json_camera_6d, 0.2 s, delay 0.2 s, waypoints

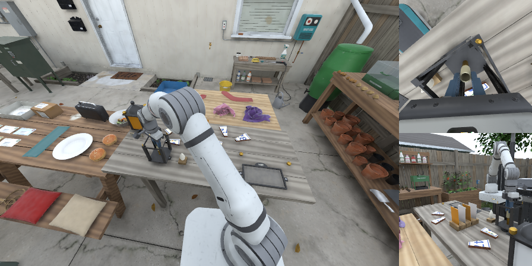R -254 68 803, 0 69 72, -80 -43 42, 24. Base. Camera 760, 0 -69 -72
{"arm": {"position": [-0.254, 0.068, 0.803], "rotation": [-0.604, 0.575, -0.551, -0.797, -0.434, 0.420], "gripper": 0.024}, "base": [0.000, 0.000, 0.000]}

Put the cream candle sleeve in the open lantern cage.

{"arm": {"position": [-0.255, 0.074, 0.806], "rotation": [-0.511, 0.617, -0.599, -0.859, -0.364, 0.359], "gripper": 0.018}, "base": [0.000, 0.000, 0.000]}
